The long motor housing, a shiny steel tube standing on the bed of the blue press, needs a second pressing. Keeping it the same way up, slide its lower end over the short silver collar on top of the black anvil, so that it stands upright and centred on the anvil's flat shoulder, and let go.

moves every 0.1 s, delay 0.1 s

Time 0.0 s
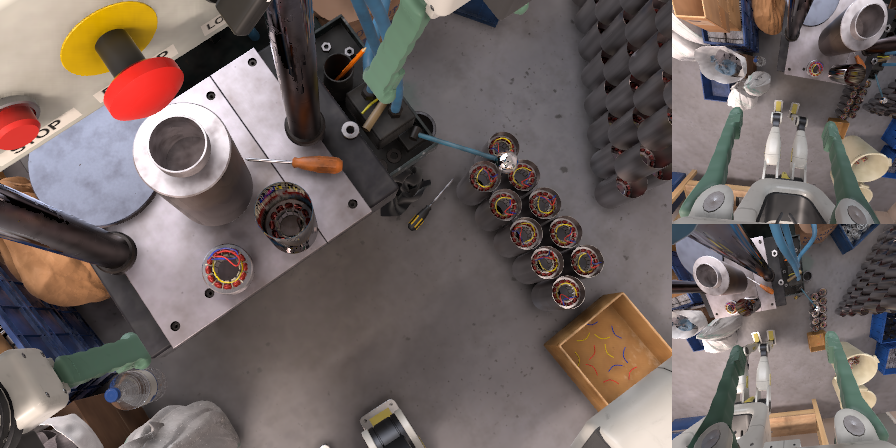C580 R526629309500600500582500557124e593544277 L444647235500600500582500557124e390564187

hold
R502504504501499501500
R506510511502497503500
R510518519503495505500
R513524525505493508500
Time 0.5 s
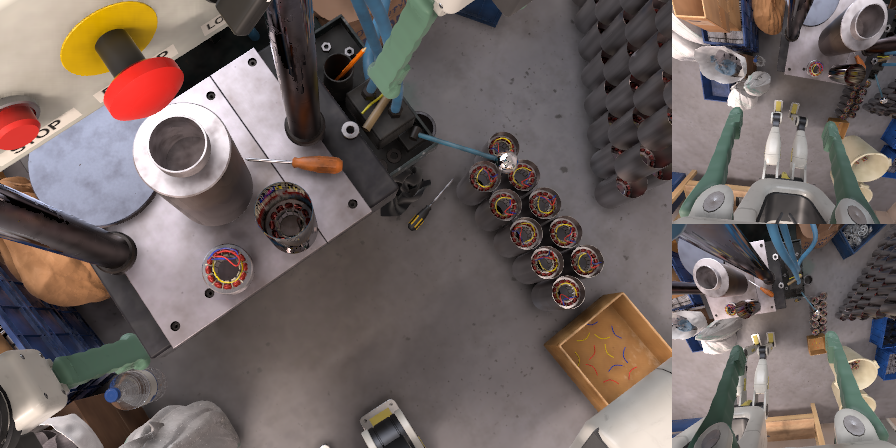C580 R528631313497600502581501559124e596545278 L444647235500600500582500557124e390564187

R515530528507491510500
R515533527509490511500
R513535525509489512500
R510536521509489513500
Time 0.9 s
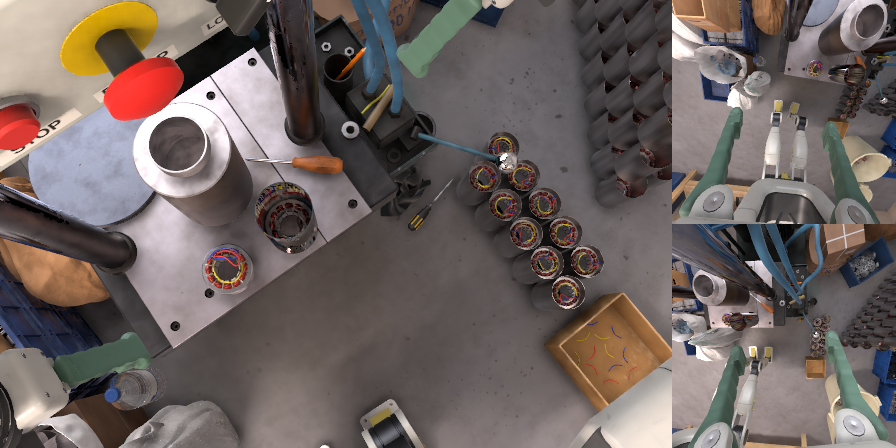C580 R534645324482598511571506570124e612557283 L444647235500600500582500557124e390564187

R508537516510489513500
R506538511510488513500
R503539505509488513500
R501539500509489513500
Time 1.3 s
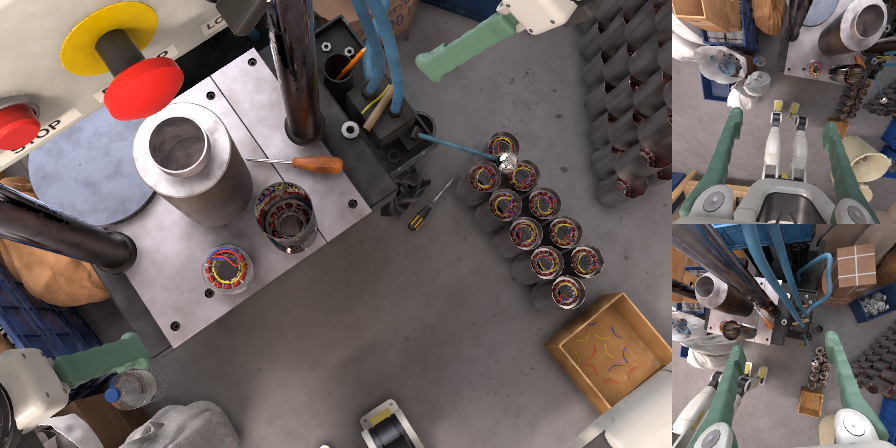C580 R537661331461590518556508582124e631580285 L444647235500600500582500557124e390564187

R498537496509490512500
R495534491508491510500
R492532488507491510500
R489535483508490511500e516576477
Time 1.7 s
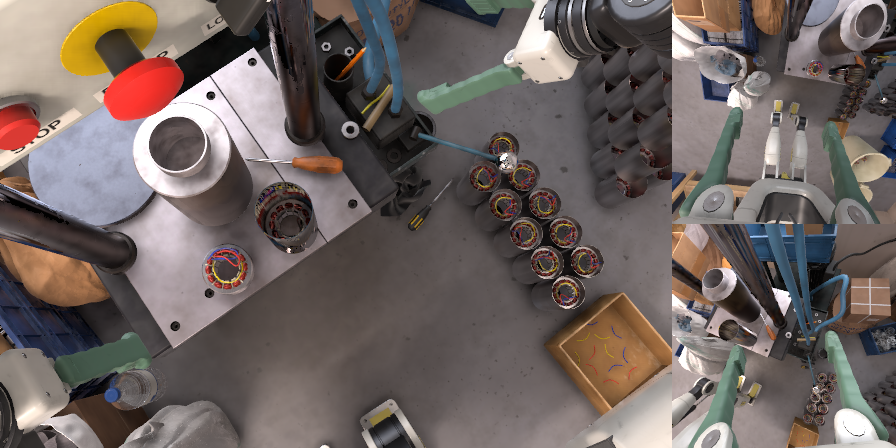C580 R535677328443580521542506591124e645610282 L444647235500600500582500557124e390564187

R488538478508490511500e513572470
R487540472507492509500e509559469
R482539468506493508500
R480539465503496505500
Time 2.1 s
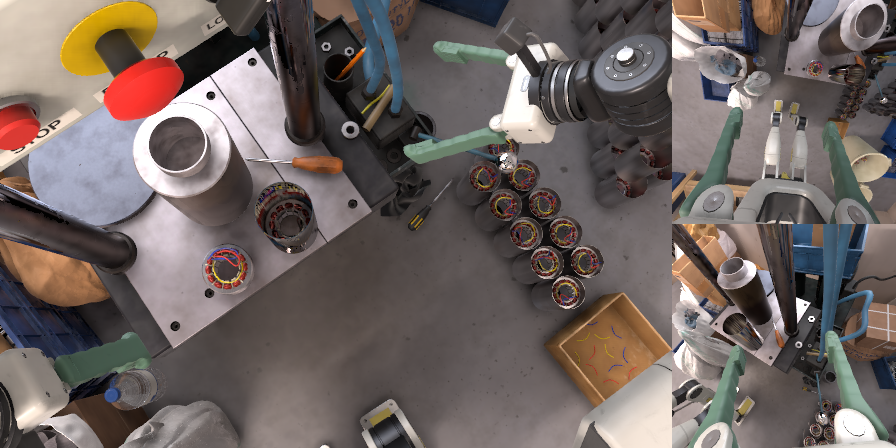C580 R530693318430568520528501596124e651640271 L444647235500600500582500557124e390564187

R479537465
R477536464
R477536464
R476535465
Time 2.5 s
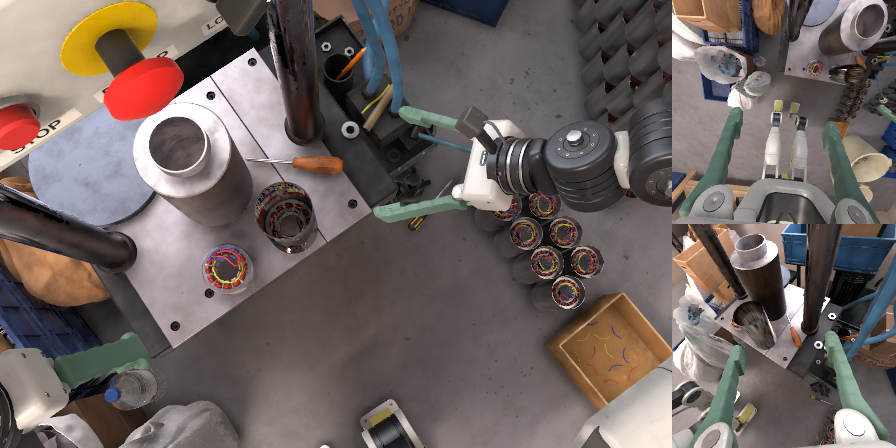C580 R520710302427566520526500597124e649654264 L444647235500600500582500557124e390564187

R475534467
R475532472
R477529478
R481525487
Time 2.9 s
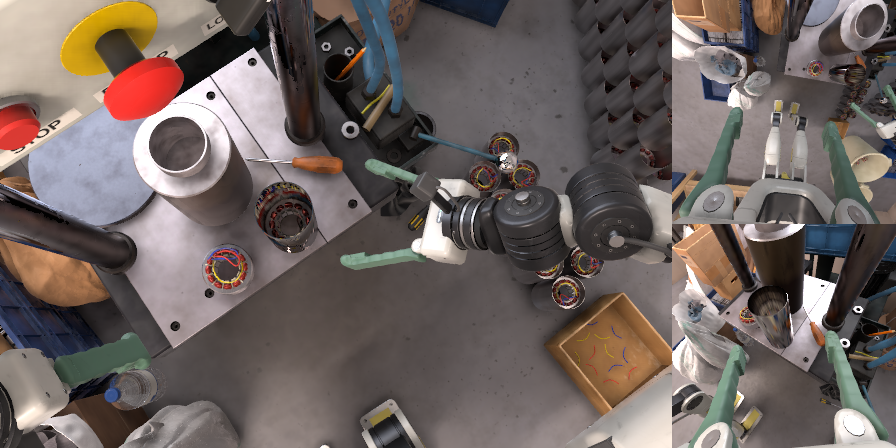C580 R510724289427565520526500597124e641674256 L444647235500600500582500557124e390564187

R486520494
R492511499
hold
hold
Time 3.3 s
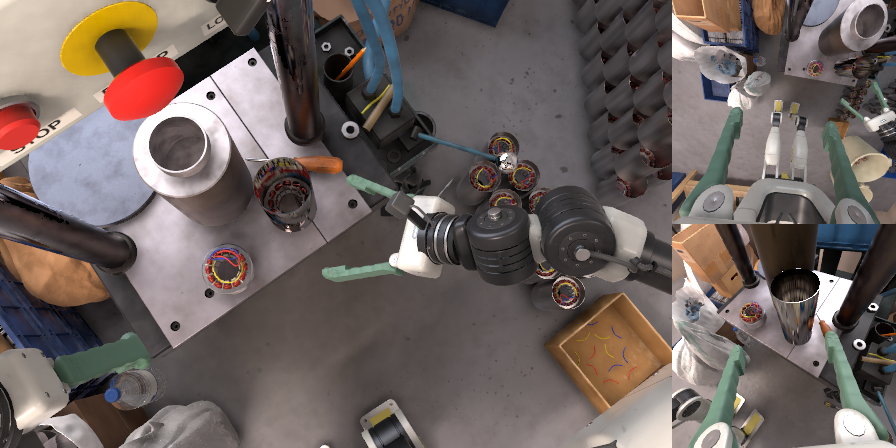C580 R504731287427566520526500597124e635684250 L444647235500600500582500557124e390564187

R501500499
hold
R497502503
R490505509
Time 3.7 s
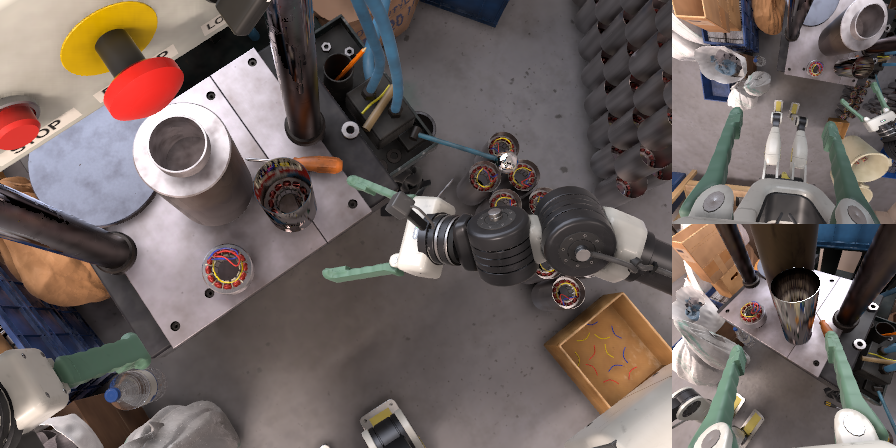C580 R505731287427566520526500597124e635684250 L444647235500600500582500557124e390564187

R482508514
R476511519
R472513521
R469515521
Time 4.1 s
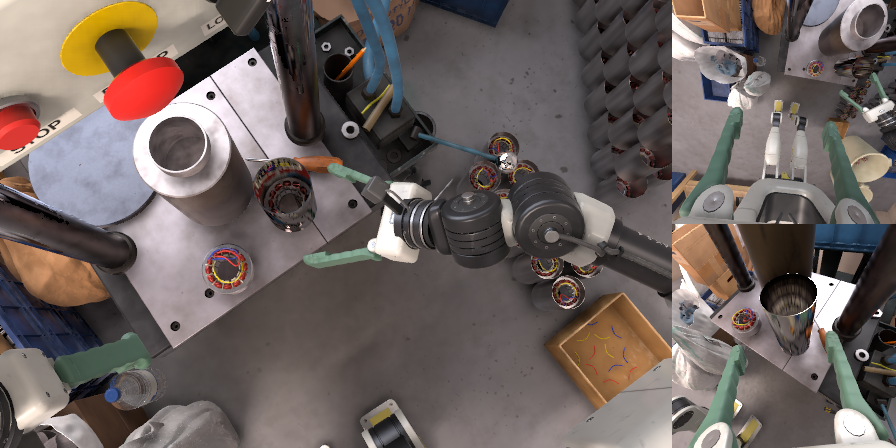C580 R496735294427566519526500597124e627689253 L444647235500600500582500557124e390564187

R469515519
R472513515
R476509510501500500460
R482506507501500500460
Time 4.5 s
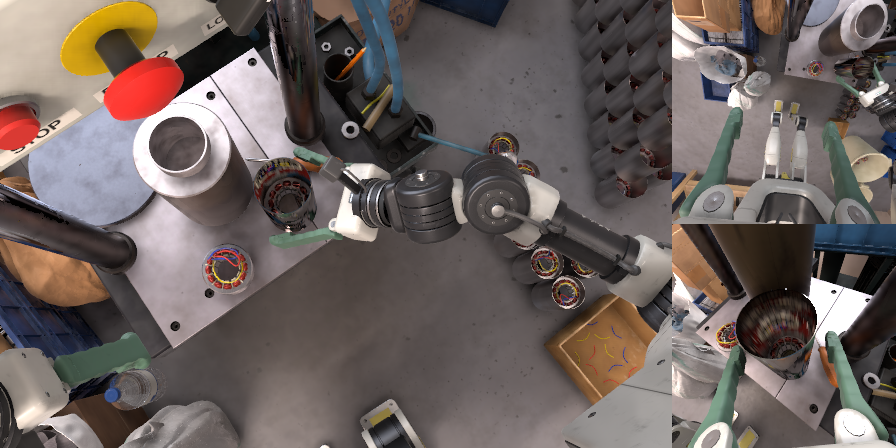C580 R483741301427566519526500597124e612696258 L444647235500600500582500557124e390564187

R488503504500500500460
R495501502500501500460
R499500500500501500460
R501500500500500500490
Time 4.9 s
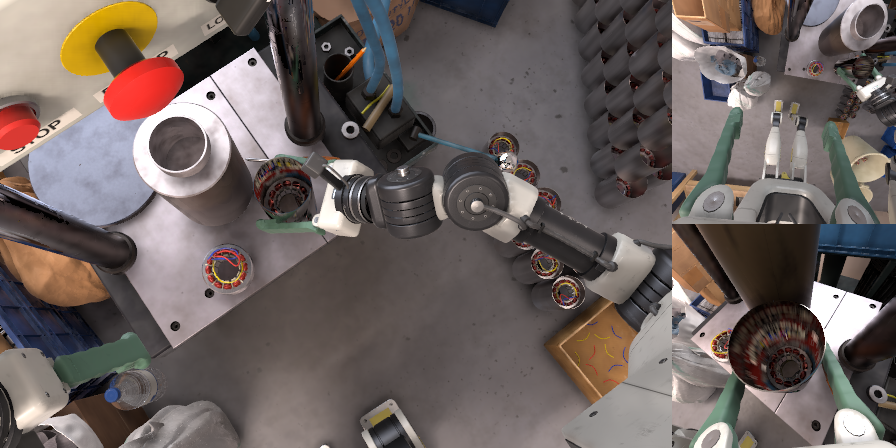C580 R479742302427565520526500597088e606699259 L444647235500600500582500557124e390564187

R500500500500500500490
R500500500500500500490
hold
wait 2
R500491500
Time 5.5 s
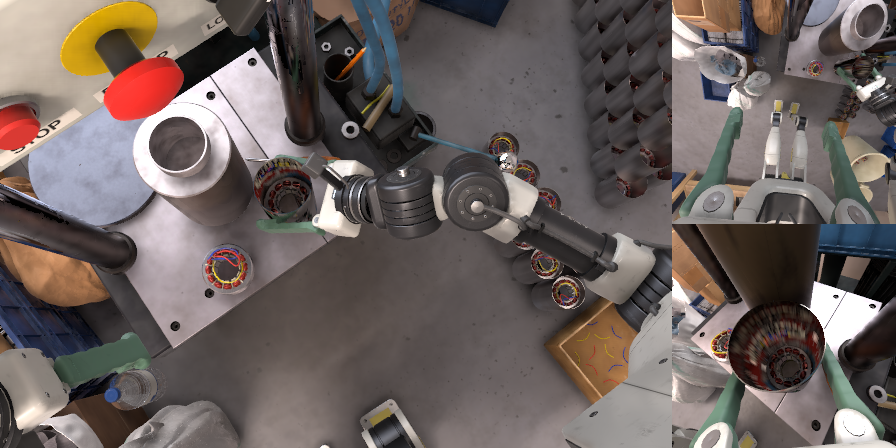C580 R479742302427565520526500597087e606699259 L444647235500600500582500557124e390564187

R500481500
R499467501
R500458500
R500451500
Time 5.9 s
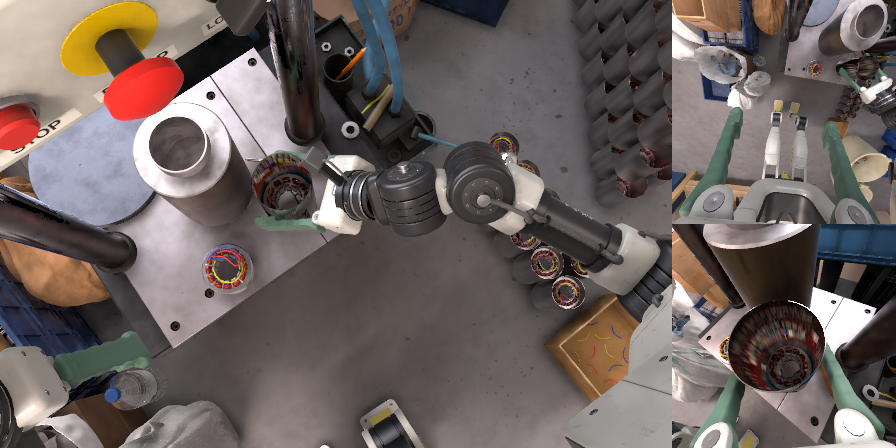C580 R479734302427566520526500597087e607697261 L444647236500600500582500557124e390564187

R500448501
R500446501
R500445501
R499445501
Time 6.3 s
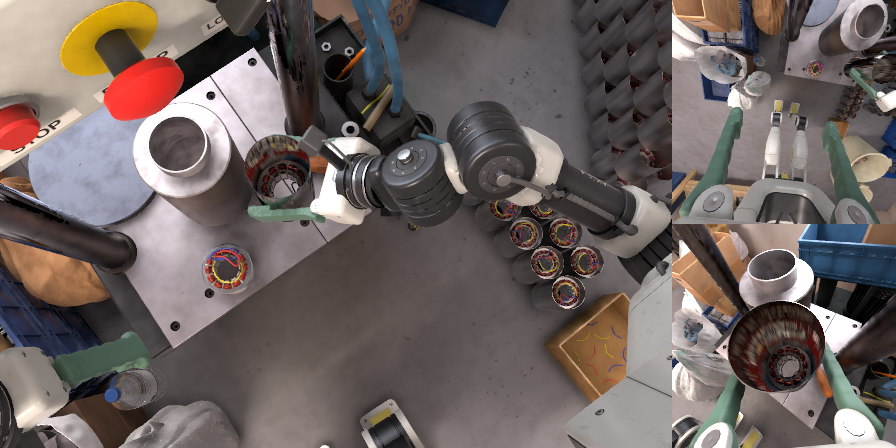C580 R479713302427566519526500597087e605690273 L444647236500600500582500557124e390564187

R499445501
R499446500
R500447501
R499451501e486458536
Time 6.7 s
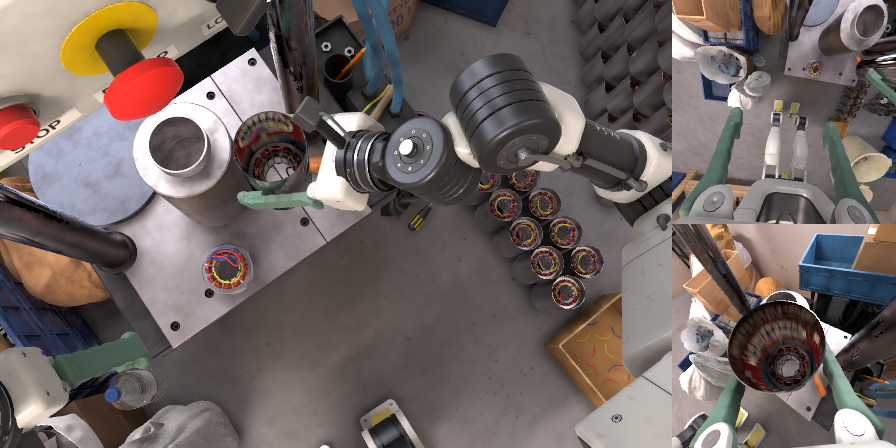C580 R479691302427565519526500597087e598678289 L444647236500600500582500557124e390564187

R499457501e494453533
R500465501e499456525
R500472500e501465518
R500483500500500500500e500479510
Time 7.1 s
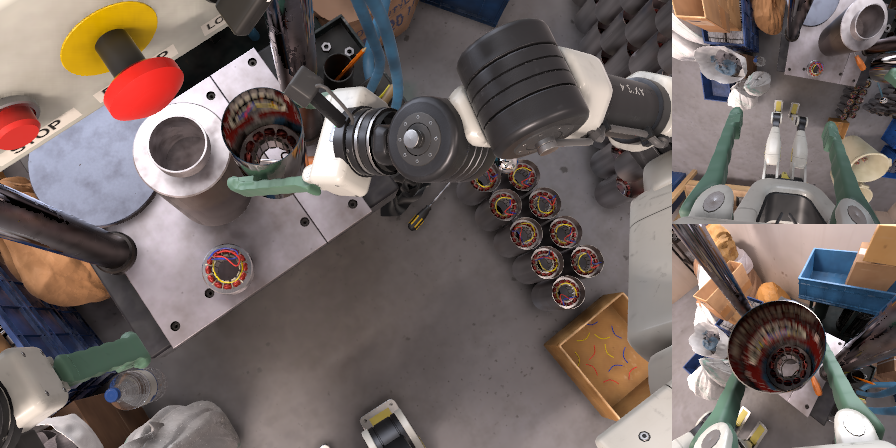C580 R479675302427566519526500597087e595661302 L444647236500600500582500557124e390564187

Re500492504
hold
hold
hold
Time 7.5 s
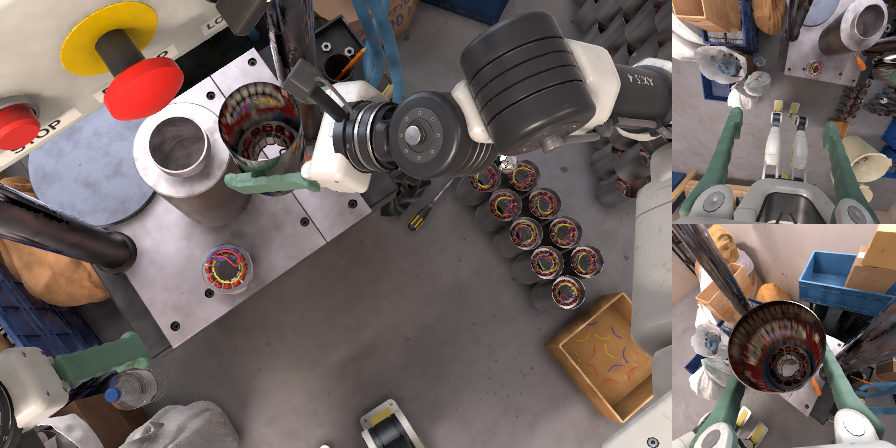C580 R479673303427565520526500597087e595656304 L444647236500600500582500557124e390564187

hold
R500497499
R500497499
hold
R501497499
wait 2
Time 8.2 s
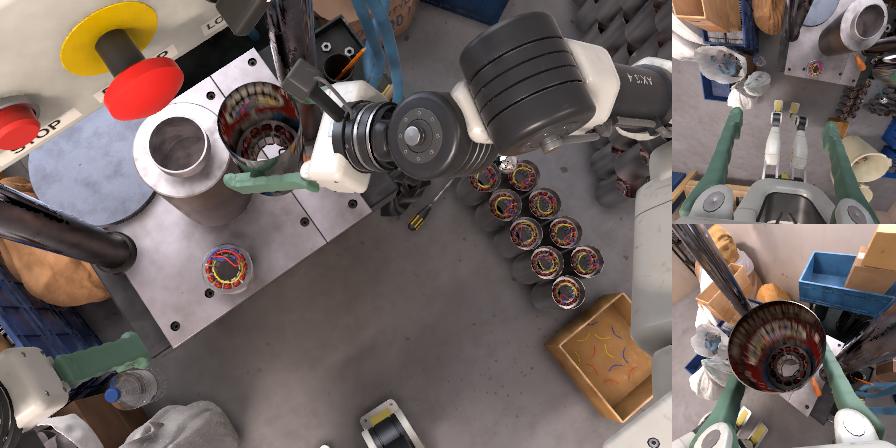C580 R478673302427565520526500597087e595656305 L444647236500600500582500557124e390564187

R492498502e494493504
R481498505500500499500e487489509
R472498507e480484512
R467498509e476480513
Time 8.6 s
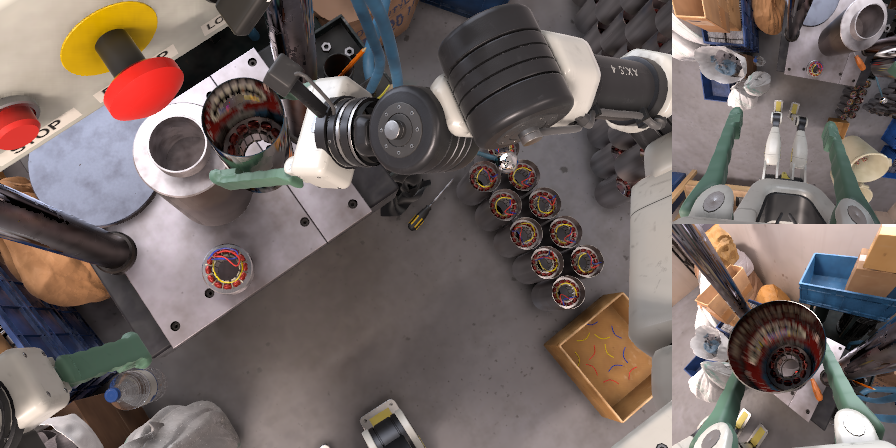C580 R473673304427566520526500597087e592654306 L444647236500600500582500557124e390564187

R462497511500500499500e473476513
R460497511e469478511
R462498511500500499500e468488507
R468499509e470496503
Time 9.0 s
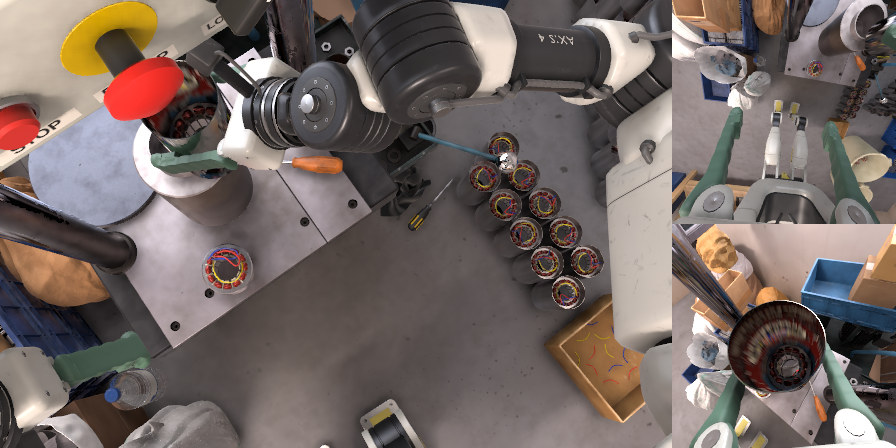C580 R456673309428566519526500597087e580646311 L444647236500600500582500557124e390564187

R477498506e478498501
R485498503e485499501
R492497502e491499501
Re495498500
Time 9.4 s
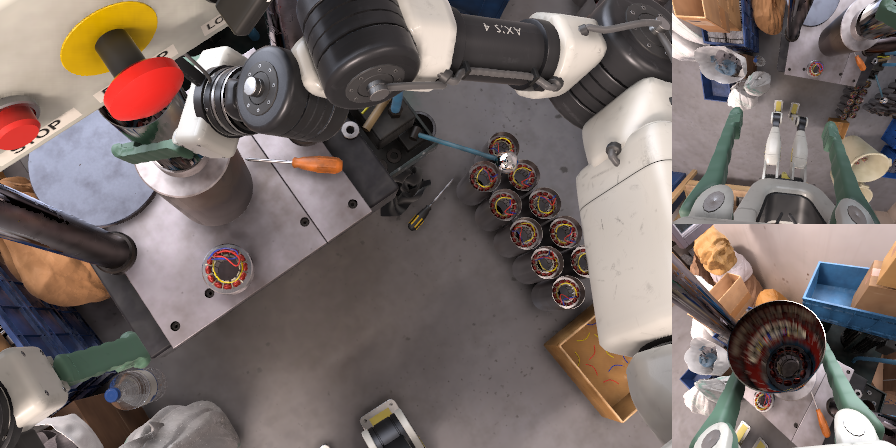C580 R446674312428567519526500597087e570645311 L444648236500600500582500557124e390564187

R500497500
hold
R501498499499500499500
hold
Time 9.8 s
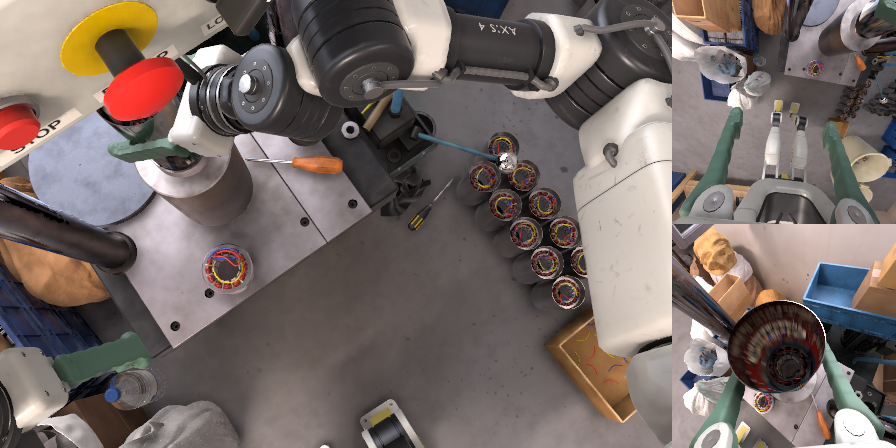C580 R446674312428567519526500597087e569645311 L444647236500600500582500557124e390564187

hold
R501500498
R501503496
R501505496
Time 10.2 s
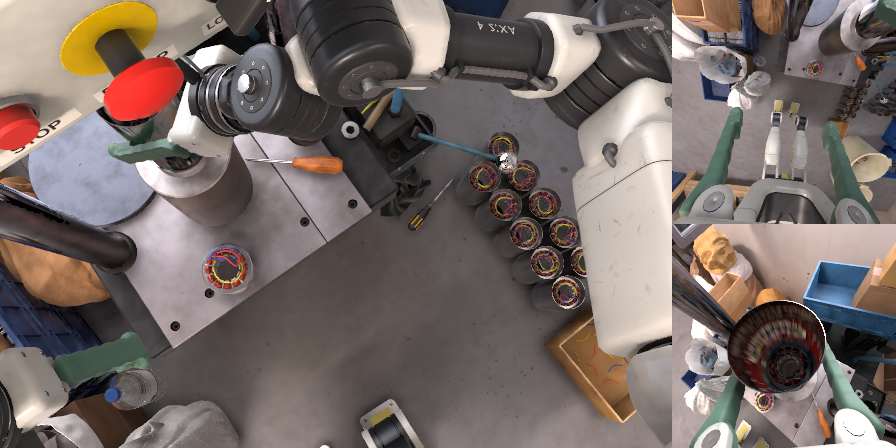C580 R446675311428567519526501597087e569645311 L444647236500600500582500557124e390564187

R500506498
R501506499
R501506499
R501506500500500500500
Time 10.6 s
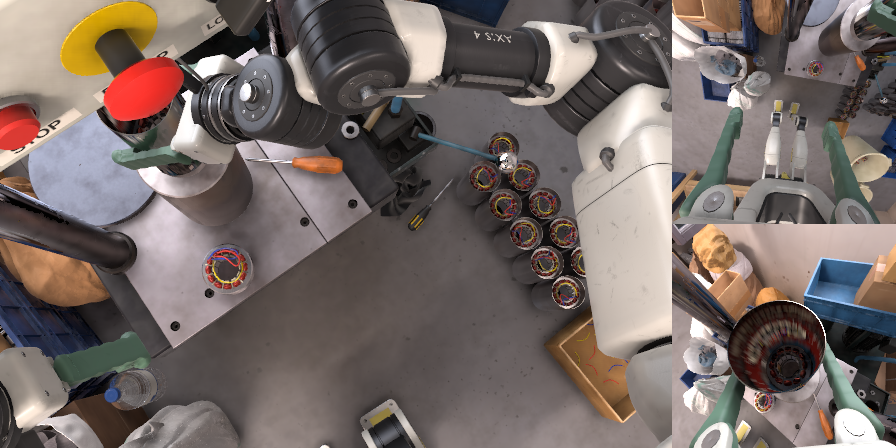C580 R446678311428567519526501597087e569648311 L444647236500600500582500557124e390564187

R502510500
R501514500499500500500
R500517501
R500520502
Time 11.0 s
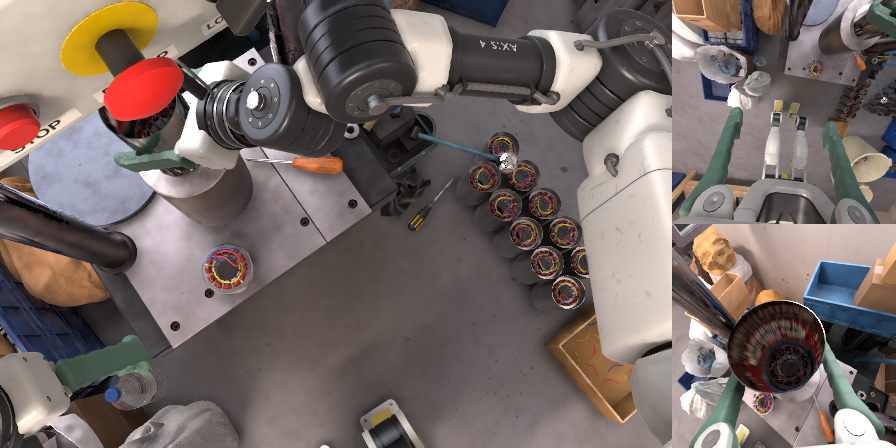C580 R446678310427565520527499596087e571649310 L444647235500600500582500557124e390564187

R500522503
R500522503
hold
hold
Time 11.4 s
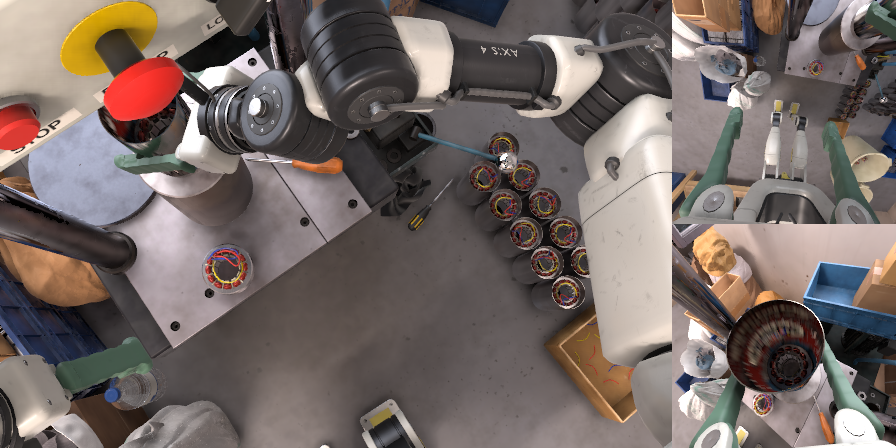C580 R446679310427565521527499596087e571650310 L444647234500600500582500557124e390564187

hold
R500514504498499499500
R500507502499500499500
R500502502499500499500
R499498503500500499500
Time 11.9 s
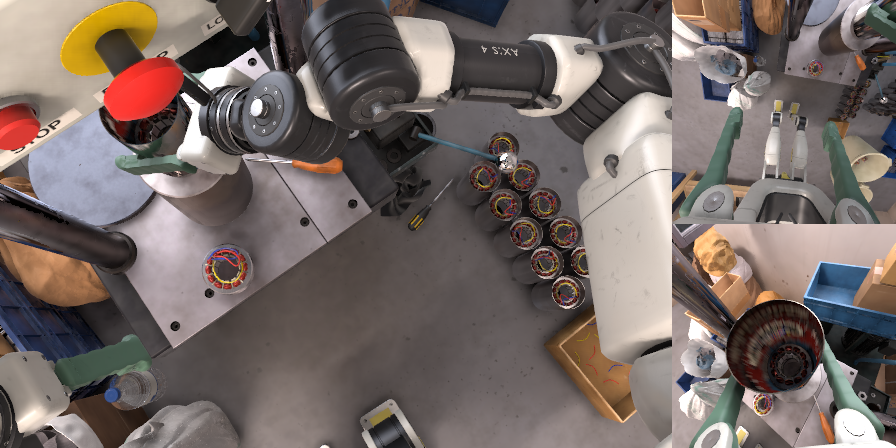C580 R446679309427565521527499596086e571651310 L444647235500600500582500557124e390564187

R499498503e501497502
Re500498501
R500496501e502499501
R500499502500500500500e501500500
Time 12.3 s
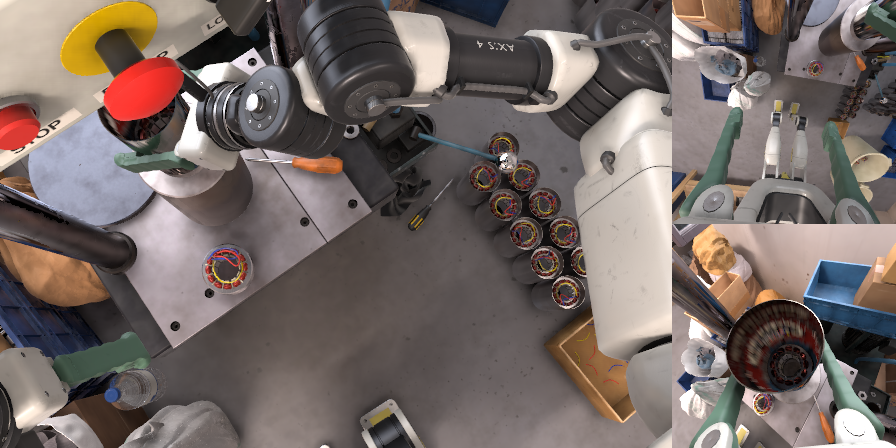C580 R446679310427565521527499596086e571650310 L444647235500600500582500557124e390564187

R500502502498500500500e502500500
R500504501e503501500
R501502500500500500500e502501500
hold
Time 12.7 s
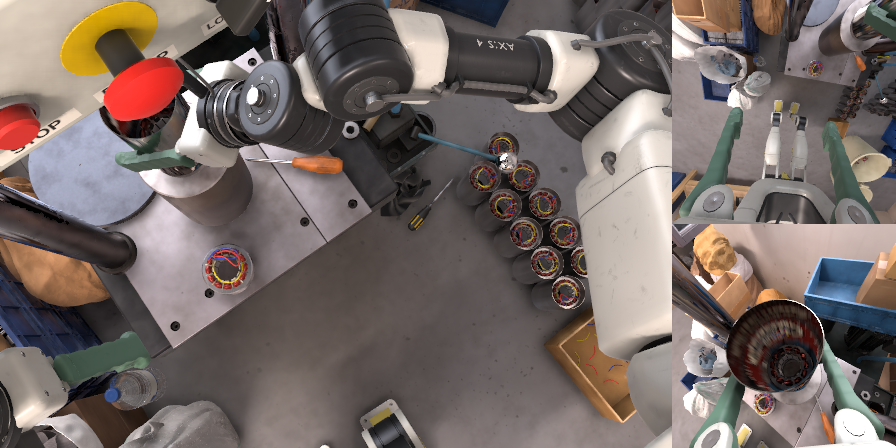C580 R446681311427566519527502596086e571650310 L444647236500600500582500557124e390564187

hold
hold
R501501500
R501504500499500500500
